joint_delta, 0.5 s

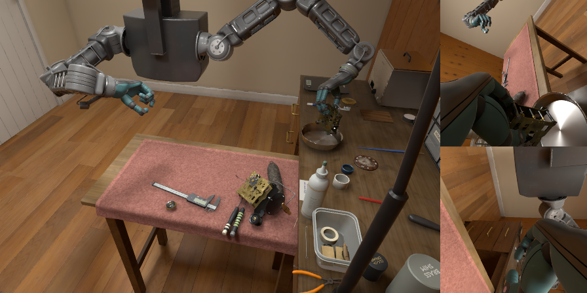R joints 77 13 -63 78 -51 88 53, 452 117 933, 0 77 -64, -100 3 3, 9, tips 18 30 106, 17 65 108, 7 44 74, -10 40 66. L joints 21 136 -76 87 16 75 25, 240 691 882, 46 10 -88, -39 92 -9, 22, tips 16 -26 124, 21 -61 125, 4 -64 125, -12 -62 121. Torso joints 299. Camera 1176 514 1388, -77 -18 -61, -23 97 0

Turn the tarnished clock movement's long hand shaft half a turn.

Rt500500500i500501500m500500500r500500500 L493462479508495471455485t501478493i500510497m500507498r500501500
